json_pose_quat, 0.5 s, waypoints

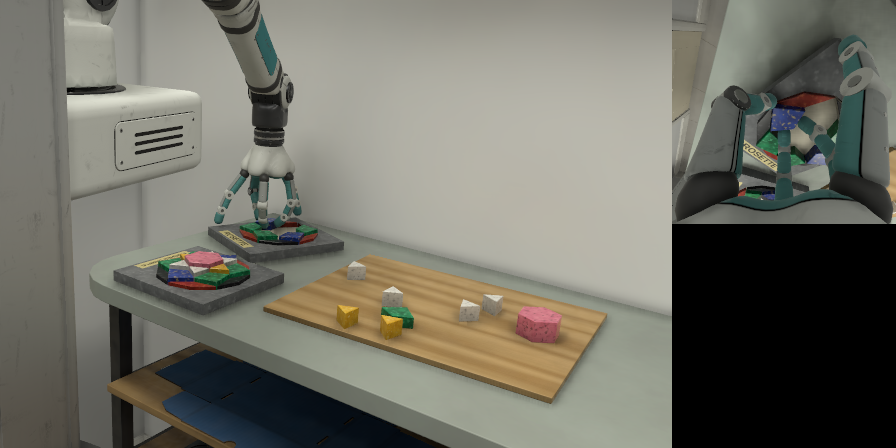R 750 129 38, 0 0 -100, -55 -83 0, 38, tips 0 -28 147, 89 -29 145, 16 21 147, -15 22 147, -89 -29 145. Base. Camera -445 -509 416, 89 36 -27, 39 -92 7
{"arm": {"position": [0.750, 0.129, 0.038], "rotation": [0.000, 0.957, -0.289, 0.000], "gripper": 0.038, "thumb": [0.000, -0.028, 0.147], "index": [0.089, -0.029, 0.145], "middle": [0.016, 0.021, 0.147], "ring": [-0.015, 0.022, 0.147], "little": [-0.089, -0.029, 0.145]}, "base": [0.000, 0.000, 0.000]}

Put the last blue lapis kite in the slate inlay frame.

{"arm": {"position": [0.751, 0.129, 0.039], "gripper": 0.045, "thumb": [0.000, -0.031, 0.146], "index": [0.090, -0.029, 0.145], "middle": [0.018, 0.025, 0.146], "ring": [-0.018, 0.025, 0.146], "little": [-0.089, -0.029, 0.146]}}
